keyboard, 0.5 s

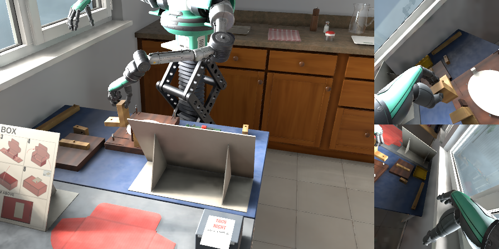R -512 385 1790, -1 100 0, -55 0 -83, 96, tips 15 -12 123, 21 106 124, 4 106 125, -13 107 122, -28 104 102. L -257 586 1289, 1 100 0, 96 0 -29, 17, tips 16 -31 124, 24 -63 126, 6 -63 125, -10 -43 56, -22 -42 51. Base. Camera 1542, 0 46 89, 100 0 0

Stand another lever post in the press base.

L> a4 f35 x15
